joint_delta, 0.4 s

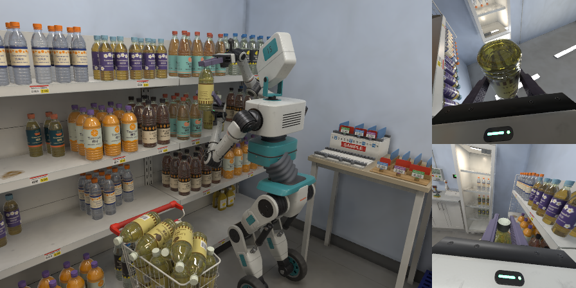R joints 109 -13 -44 82 81 -56 20, 288 309 1371, 5 98 -19, 100 -5 -1, 30. L joints 35 7 -34 117 -134 -96 7, 285 293 1220, -33 75 57, -92 -40 -1, 79. Torso joints 280. Base. Camera -948 1375 1423, 70 -66 -28, -68 -73 3

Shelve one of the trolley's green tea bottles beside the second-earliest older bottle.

R499501500503499500501470 L501498499499498501499536 B500500500
